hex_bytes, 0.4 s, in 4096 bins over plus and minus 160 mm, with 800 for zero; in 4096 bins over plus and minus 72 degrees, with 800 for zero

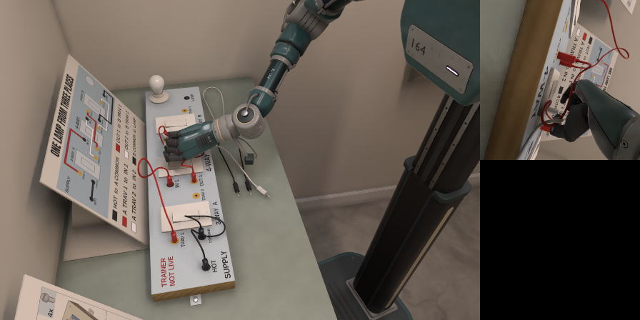R -173 721 739, -75 43 50, -58 -5 -81, 15, tips 18 26 106, 18 67 108, 7 44 74, -10 40 66, -21 39 59. Base. Camera 787, 1 72 69, 100 -1 0

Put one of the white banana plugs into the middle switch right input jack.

77180664B80A8EF806DBD800800800800800800800800800800800800800800800800800800
